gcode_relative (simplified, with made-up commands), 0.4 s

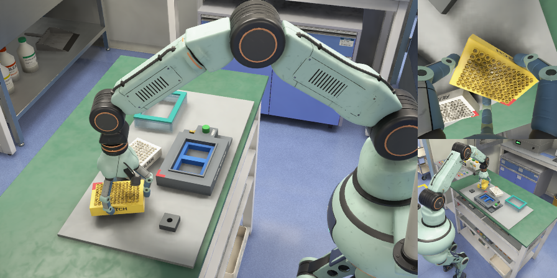R 565 163 58, 1 0 -100, 94 35 1, 94, tips 0 -55 147, 48 26 146, -48 26 147. Base. Camera 137 881 901, 21 -74 -64, -96 -27 -1

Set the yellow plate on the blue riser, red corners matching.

G91 G1 X-8.0 Y-13.1 Z27.7 A0.0 B0.0 C4.5 S78.6
M100 (middle) -0.1 1.2 -0.6
